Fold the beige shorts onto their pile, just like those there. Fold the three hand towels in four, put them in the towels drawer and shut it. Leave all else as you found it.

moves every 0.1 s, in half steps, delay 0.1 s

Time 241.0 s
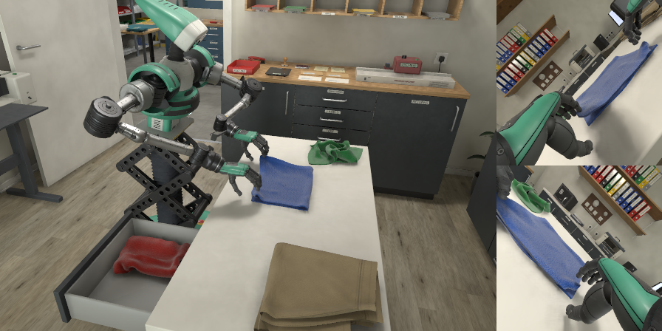C528 R505673534538592491592462506055t515512625i521582626m504582625r488582622l472585609e392598513 L518673604550586487427550547056t515489624i521417625m504418625r488418622l472416609e509628699

R503476505499486510500 L506474510505506511500i500501500m500501500e509470521
R504470507499486510500 L508470512506506510500
R504468507497486509500 L509466513506508510500i500501500
R505466508497486509500 L510466515506508513500m500499500
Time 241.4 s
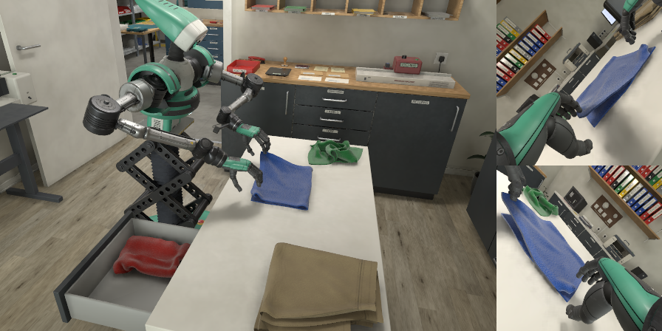C528 R506667535532594493594469516055t515512625i521582626m504582625r488582622l472585609e392596513 L519667606542590489425542552055t515488624i521418626m504419625r488418622l472416609e510622704

R506466510498486508500 L512466516506506513500
R505466511499486510500e502500499 L512466516506506510500
R506468513498486511500e505508497 L514468517506508510500
R507470515497486509500 L515470519506508513500
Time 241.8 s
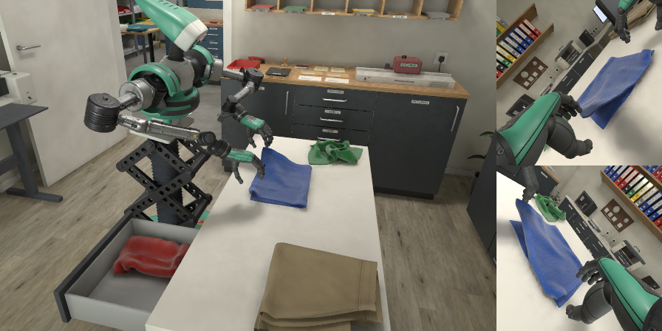C528 R507660537526596494594476526055t515512625i521582626m504582625r488582622l472585609e393596513 L521660609534594491425532558055t515488624i521419626m504418625r488418622l472416609e510615711

R508474516497486509500 L516472518505506511500
R508480516499484510500 L517478520506506510500i500499500
R509482521499480506500 L519482521505510508500
R509484525498478504500 L521486522505514508500
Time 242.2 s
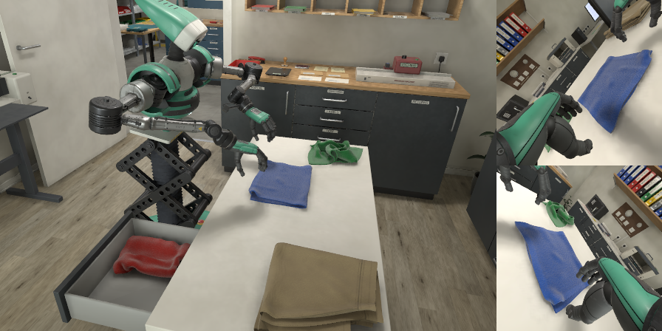C528 R508655540520598495591483537055t515512625i521582626m504582625r488582622l472585609e397597512 L524655613525597494426524563055t515488624i521418626m504418625r488418622l472416609e509610718

R512486530497476502500 L525488524504514507500
R515486535497474502500 L531488525504514507500e486474537
R518488543497476502500 L534488528504514507500
R521488551497476502500 L539488527504514507500
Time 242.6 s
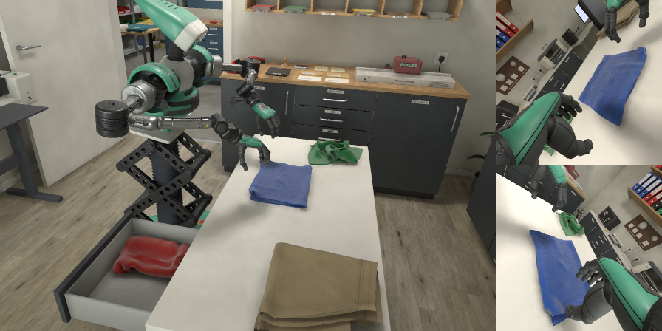C528 R511652547520598496583485554055t515512625i521582626m504582625r488582622l472585609e404600511 L530653619520598495432517571055t515488624i521418626m504418625r488418622l472416609e506605725

R522490557497476502500 L543488530504514507500
R526488562497476499500 L547488532504514507500
R527488568497474499500 L550488534503514505500
R528490573497474502500 L553490535504514507500
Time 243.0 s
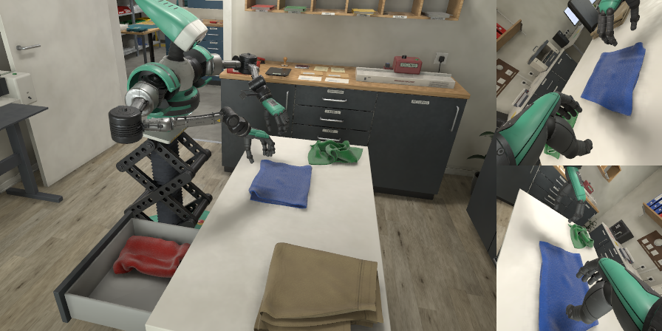C528 R516650560519598498572487568055t515512625i521582626m504582625r488582622l472585609e415605510 L539650625514599496439512579055t515488624i521418626m504418625r488418622l472416609e503602731

R529492579497476502500 L559492536504516507500
R531494582497476502500 L562492537504516507500
R533494581498476501500 L560494538503514505500
R532494579497478499500 L556494535503512505500
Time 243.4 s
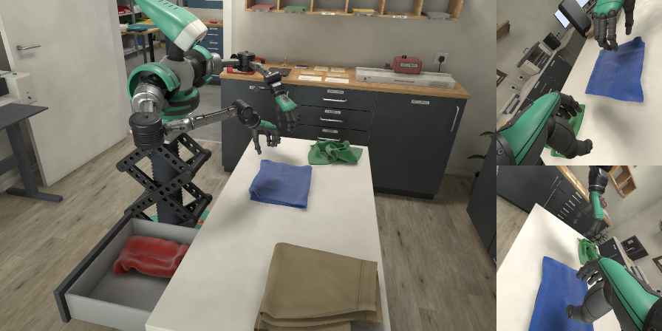C528 R523649577518598499558491581055t515512625i521582626m504582625r488582622l472585609e433610514 L551648633509600498448506585055t515488624i521418626m504418625r488418622l472416609e502601733

R528496573497480499500e568508525 L551496531503512505500
R525496565498482501500 L546498527503510505500
R519498552498486501500 L537500524502508503500
R515498542500490500500 L529500519501506502500e506494491
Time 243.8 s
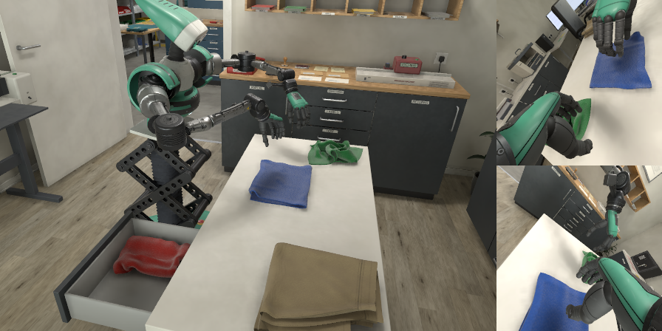C528 R529648592517599500546492589055t515512625i521582626m504582625r488582622l472585609e447612520 L562648640504600499455503589055t515488624i521418626m504418625r488418622l472416609e503601731

R509500530500494500500 L520498513503504501500
R506500517500496500500 L512498507
R503500508 L504498502500502500500
L503498501
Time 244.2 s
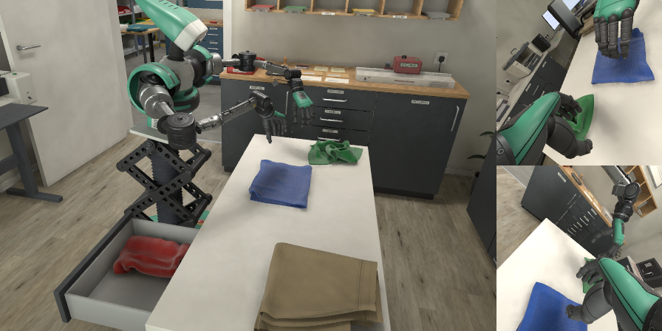C528 R531648598517599500542493591055t515512625i521582626m504582625r488582622l472585609e451612522 L566648643504600500458501591055t515488624i521418626m504418625r488418622l472416609e503600730

R500498500
hold
hold
B502494493
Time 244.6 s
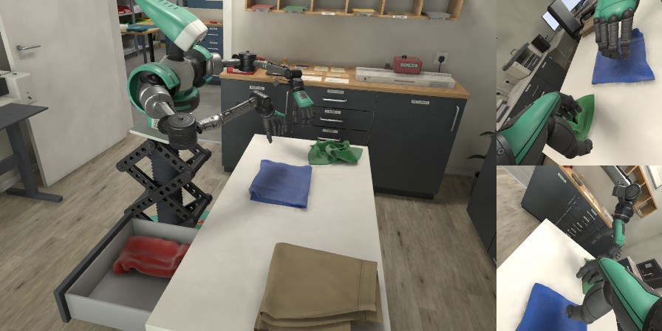C528 R531648598517599500542493590055t515512625i521582626m504582625r488582622l472585609e451612522 L566648643504600500458502591055t515488624i521418626m504418625r488418622l472416609e504600730

B506481477
B511465460
B514454447
B515449441
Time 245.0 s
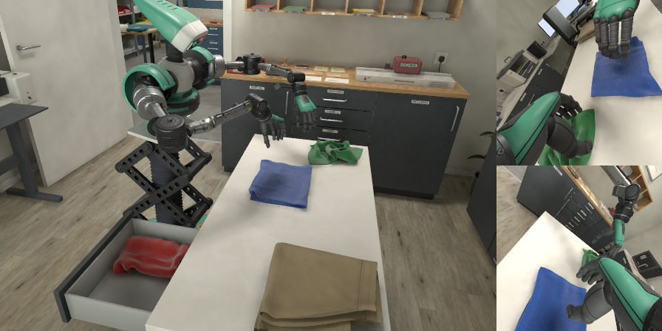C528 R526648573517599498551493586055t515512625i521582626m504582625r488582622l472585609e438612505 L566648614504600499468502595055t515488624i521418626m504418625r488418622l472416609e513600707

B514451443
B512460453
B508474468
B503489486
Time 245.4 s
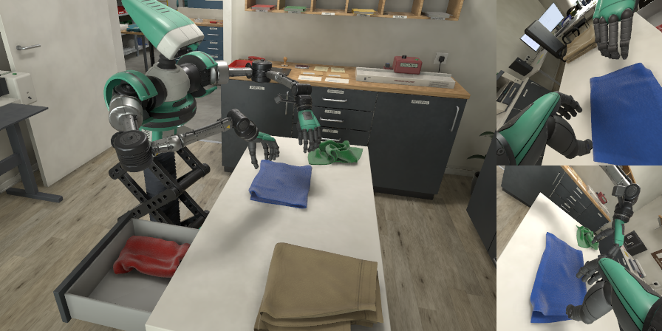C528 R515648537517599497563492577055t515512625i521582626m504582625r488582622l472585609e419612485 L560648572504600500482501598055t515488624i521418626m504418625r488418622l472416609e521600674

L503500512
hold
hold
hold
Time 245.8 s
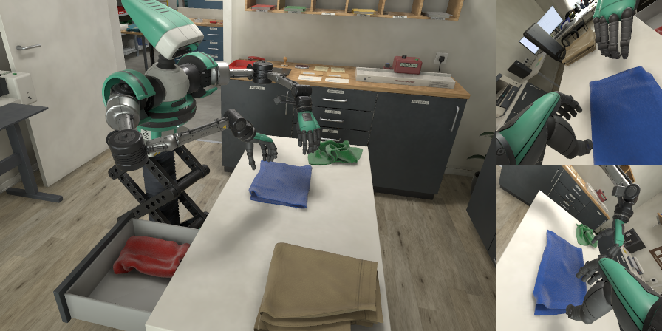C528 R515648539517599496563493577055t515512625i521582626m504582625r488582622l472585609e418612485 L560648574503600499482502598055t515488624i521418626m504418625r488418622l472416609e521600674

hold
hold
hold
hold
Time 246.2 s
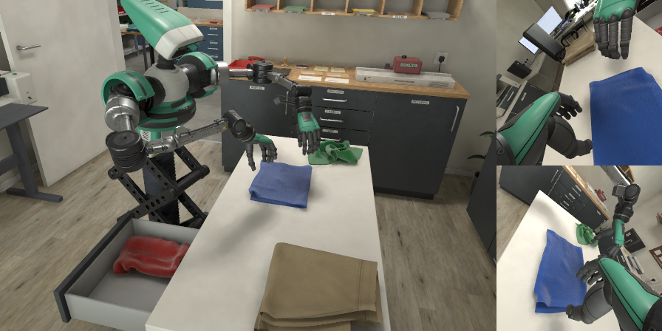C528 R515648538517599496563493577055t515512625i521582626m504582625r488582622l472585609e418612485 L560648573504600499482502598055t515488624i521418626m504418625r488418622l472416609e521600673

hold
R502502506500498500500 L500502496500502500500
R504506514500496500500 L497504492500504500500
R507510529498492501500 L497510488500508500500
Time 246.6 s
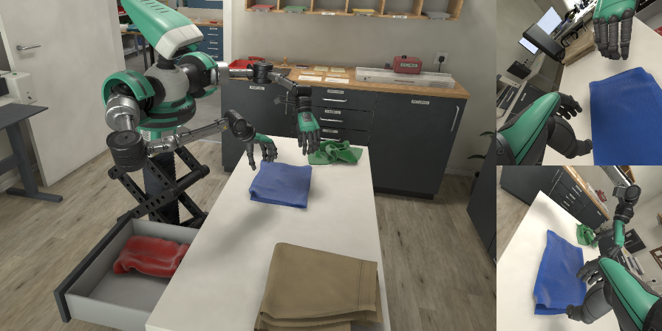C528 R515648539517599496562493578055t515512625i521582626m504582625r488582622l472585609e419613485 L560648572503600499483502599055t515488624i521418626m504418625r488418622l472416609e521601673

R510516541497488502500 L499516484499512498500
R515522552497482502500 L499524477499516498500
R517530560497480502500 L497530473501520497500
R516534561495478503500 L497534473501522497500
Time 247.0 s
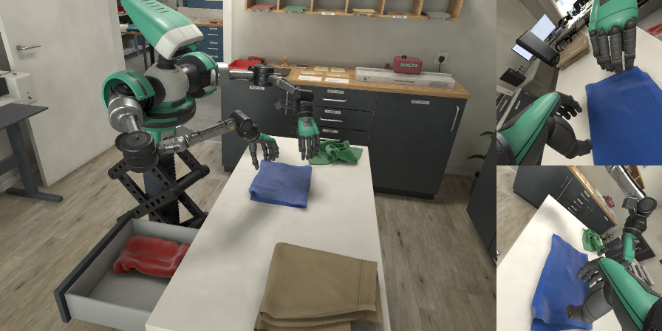C528 R518653550515599496552496585055t515512625i521582626m504582625r488582622l472585609e428615489 L559653567504600498495502600055t515488624i521418626m504418625r488418622l472416609e523603667

R515534557495478503500 L497534473499522498500
R514536551497478502500 L497534476499522498500
R512538545497476502500 L496536479499522498500
R509538537497476502500 L495538482499522498500
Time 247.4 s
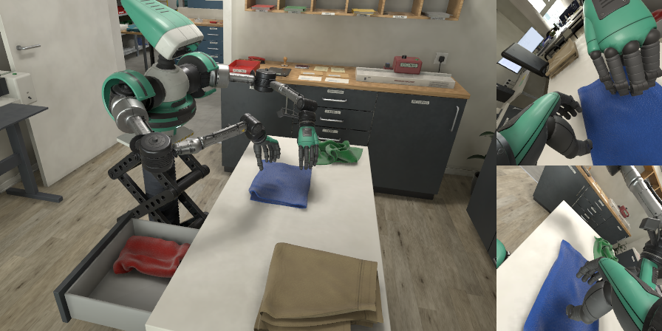C528 R521661561514599495537500593055t515512625i521582626m504582625r488582622l472585609e438619496 L559661562505600497512502599055t515488624i521418626m504418625r488418622l472416609e524608660

R507538529495478503500e531506525 L497540485501522497500
R504540521497484502500 L497540488501516497500
R504540517498490501500 L498540489499510498500
R503542512 L497542492e499514487
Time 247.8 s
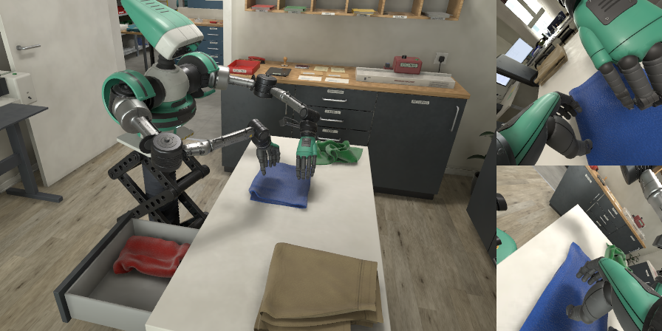C528 R522670566513599494525503597055t515512625i521582626m504582625r488582622l472585609e443621501 L558670559506600497524502597055t515488624i521418626m504418625r488418622l472416609e523613655

R502542511 L498542494
R502538506 L498538494500500500500
R500532504 L498532497
R500520500 L499520498
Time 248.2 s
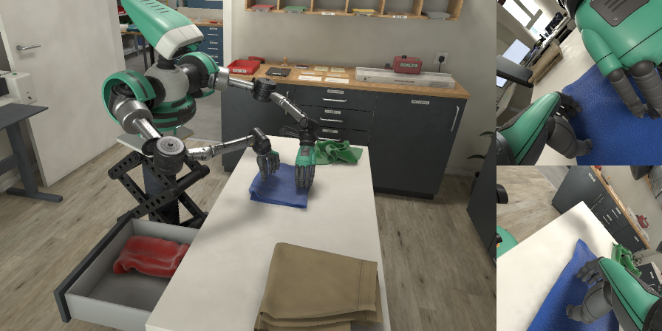C528 R523678568513599494525503597055t515512625i521582626m504582625r488582622l472585609e443625503 L558678558506600497525502597055t515488624i521418626m504418625r488418622l472416609e523616653

R498512501 L498512501
R499510498 L498512501
Ri500501500 L500512500
Lm500499500
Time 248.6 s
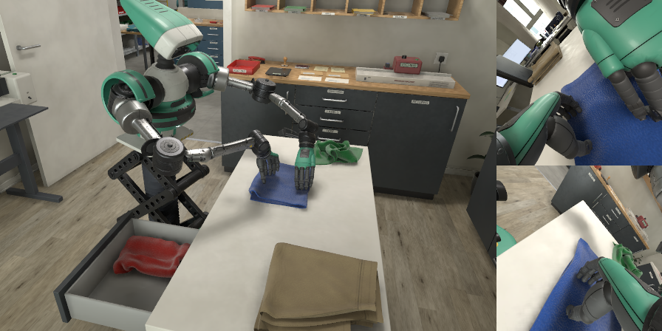C528 R523679568513599495525502597055t515512625i520581625m504582625r488582622l472585609e443626503 L558678558507600496524502597056t514489624i521419625m504419625r488418622l472416609e523616652

hold
Rt500503500i501498500m500497500r500497500l500498500 Lt501497500i500503500m500502500r500503500l500503500
Rt500505500i501495500m500495500r500495500l500496500 Lt501495500i500505500m500505500r500505500l500506500
Rr500495500l500496500 Lr500505500
Rt501505500i500495500m500495500r500495500l500496500 Li500505500m500505500r500505500l500505500
Rt501504500i500495500m500495500r500495500l500496500 Lt501495500i500505500m500505500r500505500l500506500
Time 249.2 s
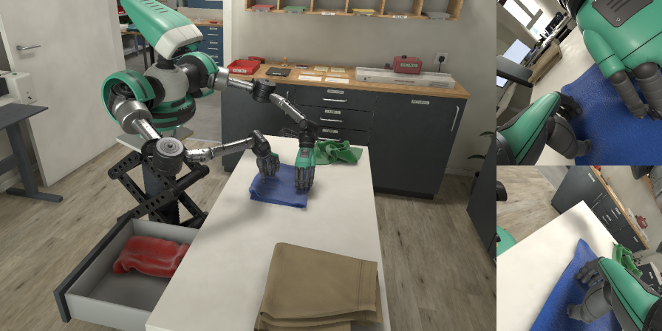C528 R523679568513599495525502597048t514515625i521579625m504578625r488577622l472580609e443626503 L558678558507600496524502597051t514488624i521422625m504423625r488423622l472421609e523616652

Rt500504500i500495500m500495500r500495500l500496500 Li500505500r500506500l500506500
R501508497t500505500i500495500m500495500r500495500l500496500 Lt501495500i500505500m500504500r500506500l500505500
Ri500495500m500495500r500495500l500496500 Lt500495500i500505500m500505500r500506500l500505500
Rt501505500m500495500r500495500l500496500 Lt500494500i500505500r500506500l500505500
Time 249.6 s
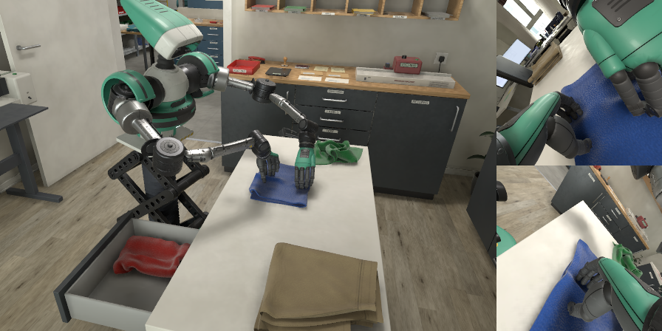C528 R523679568513599495525502597040t514519625i521574625m504573626r488571622l472575609e443626503 L558678557507600496524502597044t514486624i521426625m504427625r488430622l472428609e523616652

Rt501506500i501496500m500494500r500495500l500496500 Li500505500m500504500r500506500l500505500
Ri501496501m500494500r500495500l500495500 Lt501494500i500506500m500505500r500506500l500505500
Rt500506499i500496500m500494499r500495500l500495500 Lt501494500i500506500r500506500l501505500
Rt500506499i500495500m500494499r500495500l500495500 Lt501494500i500506500m500505500r500506500l501505500
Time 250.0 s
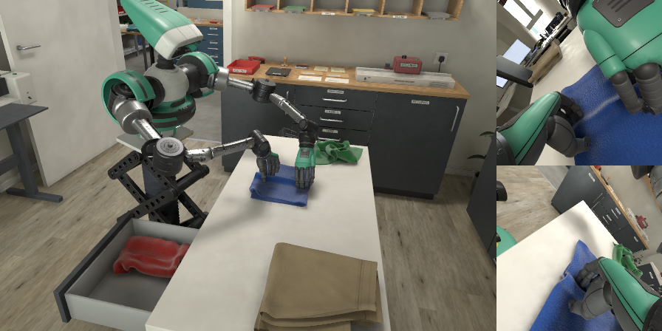C528 R523679568513599495525502597030t515523625i521570626m504567626r488565622l472569609e443626503 L558678557507600496524502597035t514482624i521432626m504433625r488438622l472435609e523616652

Rt500506500i500495500m500494500r500495500l500494500 Lt501494500i500506500m500505500r500506499l500505500
Ri500496500m500495500r500495500l500494500 Lt501494500i500506500m500504500r500506499l500505500
Rt501505500i500495500m500494500r500495500l501494500 Lt501493500i500507500m500505500r500506500l500505500
Rt501507499i500495500m500493499r500495500l501494500 Lt501493500i500507499m500505500r500505500l500505500
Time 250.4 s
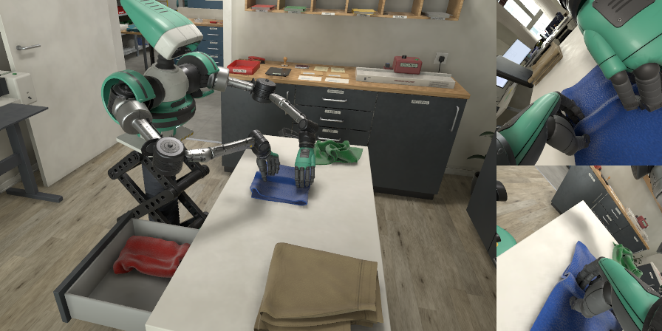C528 R523679568513599495525502597021t514528625i521564625m504562626r488558622l472562610e443626503 L558678557506600496524502597025t514478625i521437626m504438625r488445622l472441609e523616652

Rt501507499i500495500m500493499r500494500l500494500 Lt501492500i500508499m500505500r500505500l500505500
Rt500507500i500495500m500493499r500494500l500494500 Lt500497500i500507500m500505500r500506499l500505500
Ri500495500m501493499r500494500l500494500 Li500506500m500506500l500505500
Rt501507500i501494500m501493499r500495499l500494500 Li500502499m500506500l500504500
